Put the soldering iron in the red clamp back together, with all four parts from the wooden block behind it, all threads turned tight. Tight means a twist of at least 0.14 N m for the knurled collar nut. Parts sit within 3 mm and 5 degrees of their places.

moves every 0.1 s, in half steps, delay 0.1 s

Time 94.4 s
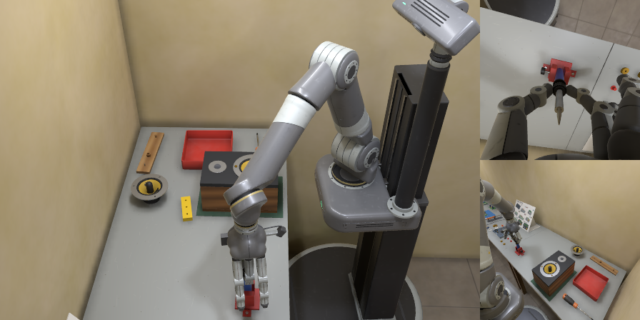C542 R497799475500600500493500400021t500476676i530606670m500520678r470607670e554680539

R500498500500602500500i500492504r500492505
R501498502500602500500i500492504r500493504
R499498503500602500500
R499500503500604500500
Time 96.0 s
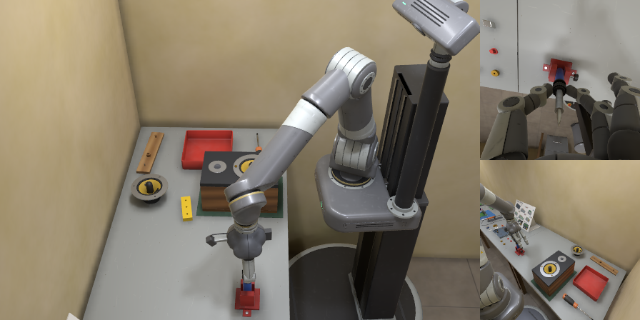C542 R497799475500600500509500600021t500475676i530596676m500520678r470598676e563681531

R502498499500602500500e518504482
R502498499500598500500
R502498499500582500500
R500498500500560500500
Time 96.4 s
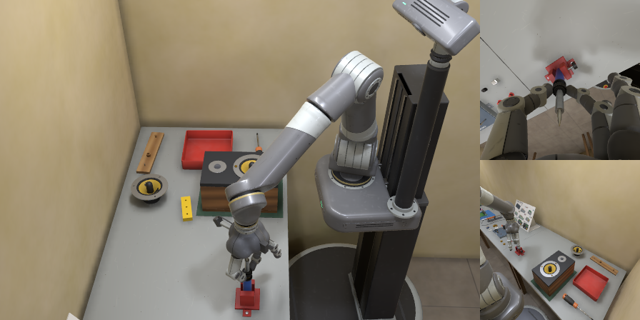C542 R498799475500600500573500569021t500476676i530596676m500520678r470598676e566681528

R500498500500532500500
hold
hold
R500498500500500500500
hold
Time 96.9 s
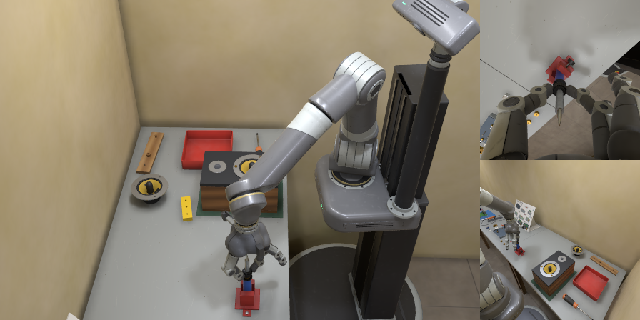C542 R498799475500600500582500557021t500476676i530596676m500520678r470598676e567682527

Rt500506498i500499500m500491497
R500498500500496500500t500499500i500499500m500499500
R500498500500488500500t500498500i500501500m500501500
R501500502500476500500t500497500i500501500m500502500
R501500502500452500500t500497500m500503500
